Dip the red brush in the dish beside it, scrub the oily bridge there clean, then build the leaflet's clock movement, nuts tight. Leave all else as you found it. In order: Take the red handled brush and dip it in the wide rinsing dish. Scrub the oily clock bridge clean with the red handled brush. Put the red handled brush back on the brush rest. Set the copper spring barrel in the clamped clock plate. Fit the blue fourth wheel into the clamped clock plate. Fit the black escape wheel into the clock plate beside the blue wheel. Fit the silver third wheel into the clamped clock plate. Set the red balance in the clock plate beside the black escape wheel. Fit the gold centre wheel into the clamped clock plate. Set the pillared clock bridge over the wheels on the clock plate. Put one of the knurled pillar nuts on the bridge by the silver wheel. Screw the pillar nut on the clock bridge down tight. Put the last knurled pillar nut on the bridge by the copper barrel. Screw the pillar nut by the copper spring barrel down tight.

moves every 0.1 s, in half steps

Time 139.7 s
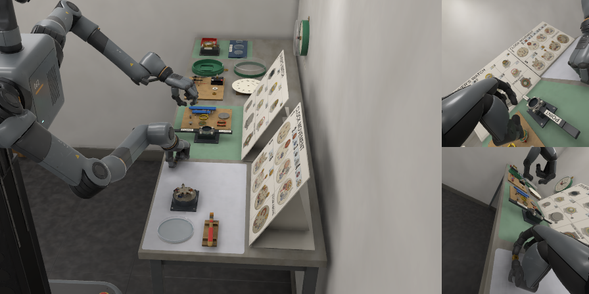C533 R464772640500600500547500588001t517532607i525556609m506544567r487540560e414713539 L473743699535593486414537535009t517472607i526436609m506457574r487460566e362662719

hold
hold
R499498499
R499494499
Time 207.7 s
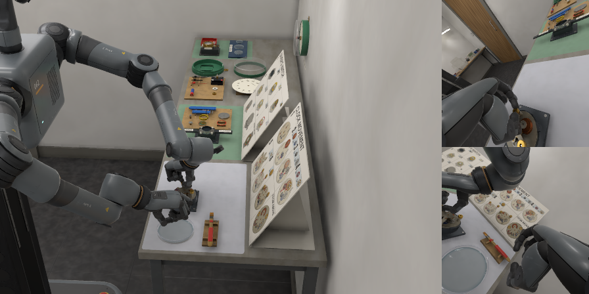C533 R474743532530595508592469524011t517527607i526566609m506543575r487540566e393650469 L471760593500600500572500431000t516466607i525445609m506455563r486457556e440680639

hold
L500498500500496500500t502496498i500504497
L500498500500490500500t500501500i500501500
L500498500500480500500i500499500
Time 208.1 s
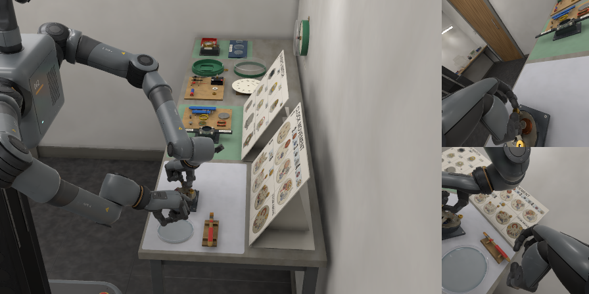C533 R474743532530595508592469524011t517527607i526566609m506543575r487540566e393650469 L471760593500600500576500434001t516467607i525444610m506455563r486457556e440680639

L501498499500468500500t500502500i500499500
L502500496500446500500t500502500i500498499
L502502496500424500500t500503500i500497499e498508518
L503500497499414499500i500496499
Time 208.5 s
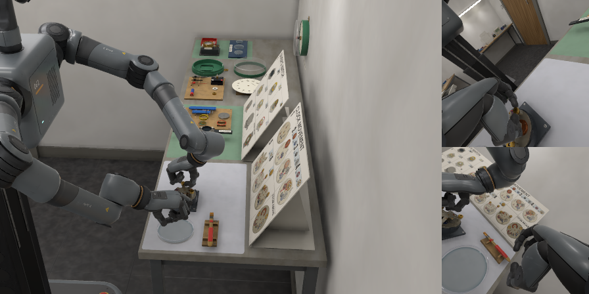C533 R474743532530595508592469524011t517527607i526566609m506543575r487540566e393649469 L472760592500600500597500475006t516470607i525441609m506455563r486457556e439681641

L504500499499412499500i500496500
L503500500499412501500i500498500m500500501e495508561
L503500500499412501500t501500500i500498500m500501505r500501504
L504500502499412499500i500499500m500500506r500501505
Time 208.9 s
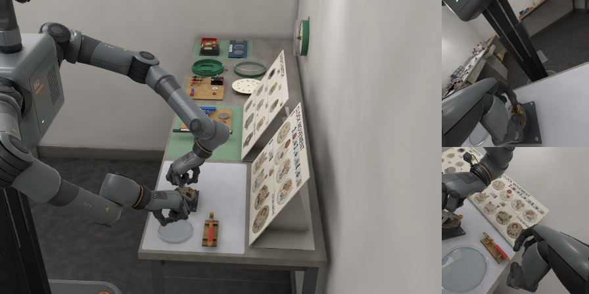C533 R474743532530595508592469524011t517527607i526566609m506543575r487540566e393649469 L473760592500600501592500540008t516471607i525437609m506456566r487458558e438683654

L503500503499412499500m500500506r500501505e481504587
L500500503497414500500m500500506r500501505
L500500503497414500500m500501505r500501505
L501502504500412500500m500501504r500501504e469496579
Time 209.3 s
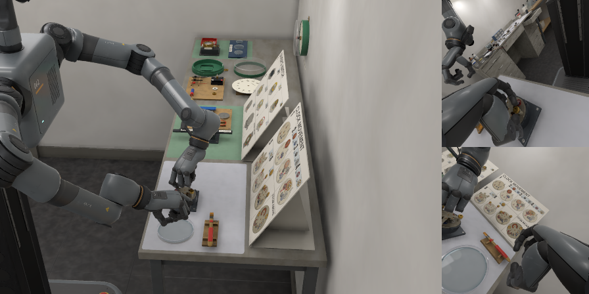C533 R474743532530595508592469524011t517527607i526566609m506543575r487540566e393649469 L474760593500600500548500588008t517471607i525437609m506456573r487459565e433684672

L501502504500412500500
L500502503499414499500r500501501
L498502504499416499500e464498556
L497500503499418499500e455526546
